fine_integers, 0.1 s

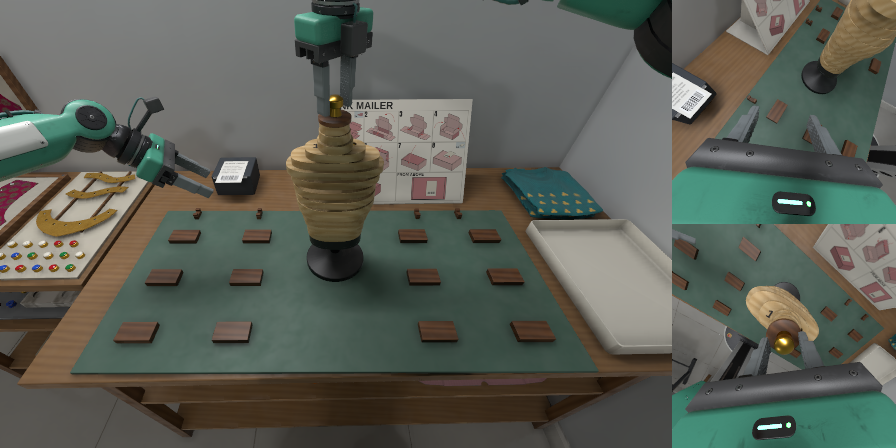R 619 5 1206, 1 1 -100, 73 -69 0, 42. L 661 288 1018, 24 -66 -71, -93 -37 4, 72. Base. Head 0 44. Camera 138 2 1398, 72 0 -70, 0 -100 0
61899,530,120570,-28823,-12403,-147,4245,66132,28764,101811,21214,-14064,8411,7182,0,0,0,33,7656

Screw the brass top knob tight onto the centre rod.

61938,544,120551,-28522,-13047,-76,4245,66157,28761,101809,21216,-14065,8410,7182,-1,0,-2,58,7670
